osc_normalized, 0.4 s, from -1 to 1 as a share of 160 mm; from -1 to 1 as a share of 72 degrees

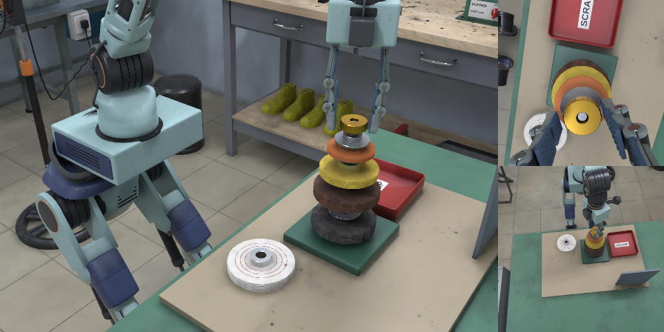R 576 2 251, 0 1 -100, 89 45 1, 51. Base. Camera 922 -691 630, -53 67 -53, 78 62 0

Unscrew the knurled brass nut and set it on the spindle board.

[-0.002, 0.002, 0.001, 0.004, 0.001, -0.665, 0.27, 0.000, 0.000, 0.000]
